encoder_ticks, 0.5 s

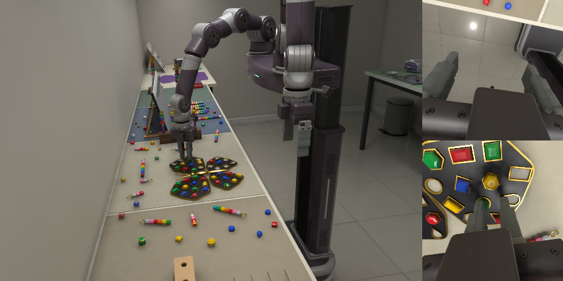R joints -32 73 19 63 0 25 -32, 446 57 34, 0 -1 -100, 90 -43 0, 22. L joints 71 22 26 114 0 18 -72, 162 492 240, 0 0 -100, 0 -100 0, 94. Torso joints 861. Base. Camera 470 1239 599, -10 -91 -40, -99 14 -6
1679,2883,2260,2762,2044,2337,1687,22,2860,2295,2347,3341,2050,2258,1233,94,861,0,0,2048

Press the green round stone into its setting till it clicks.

1682,2932,2247,2718,2042,2346,1685,22,2857,2298,2345,3337,2047,2261,1239,94,861,0,0,2048
